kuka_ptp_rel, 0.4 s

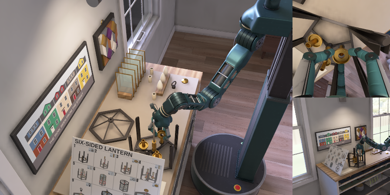R joints -57 37 90 -24 -93 -150, 404 412 955, 0 0 -100, -95 -31 0, 41, tips 0 -28 152, 25 15 152, -25 15 152. Torso joints 672. Base. Camera 174 1267 2116, 23 -66 -71, -95 -31 -3

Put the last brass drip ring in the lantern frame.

PTP_REL {A1 0.02, A2 -0.78, A3 -0.90, A4 0.04, A5 1.55, A6 0.66}
GRIP(26.5)
SET_middle({middle_x -1.0, middle_y 0.0, middle_z 0.8})
